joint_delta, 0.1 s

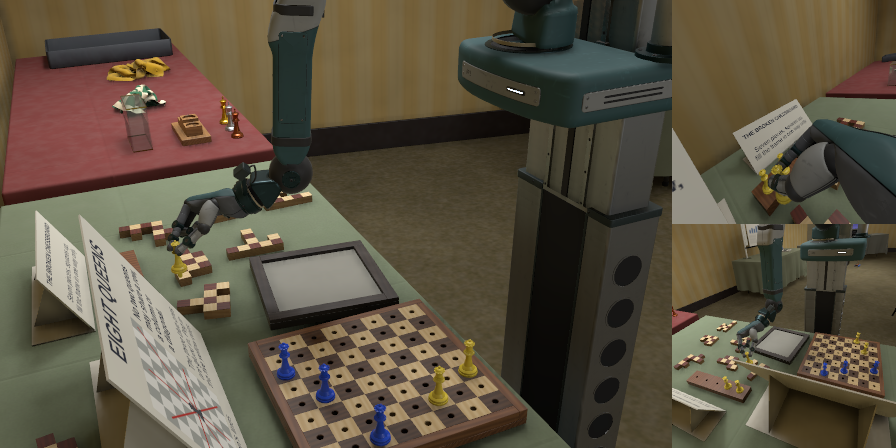R joints 17 76 100 -58 66, 651 -147 140, 73 35 -59, 43 -90 0, 0, tips 15 34 124, 16 55 126, 6 44 67. Torso joints 820. Base. Camera 772 936 686, -32 -84 -44, -93 38 -3

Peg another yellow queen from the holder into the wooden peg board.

R461499567432506499t501507498i501494498m500500498 B500500500
